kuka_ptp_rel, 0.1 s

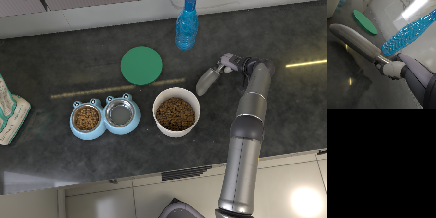R joints 108 62 -39 43 -97 62 75, 378 -663 883, 21 3 -98, 98 -7 21, 0, tips 36 57 85, 19 27 67, 4 33 56, -9 36 55. Torso joints 776. Camera 267 -147 1936, 17 -23 -96, -80 -60 0

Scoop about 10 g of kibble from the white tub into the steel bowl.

PTP_REL {A1 3.98, A2 -1.20, A3 -3.56, A4 1.61, A5 -0.60, A6 0.54, A7 0.64}
GRIP(0.2)
SET_thumb({thumb_x -1.5, thumb_y 1.3, thumb_z -1.7})
SET_middle({middle_x 1.1, middle_y 0.4, middle_z -2.1})
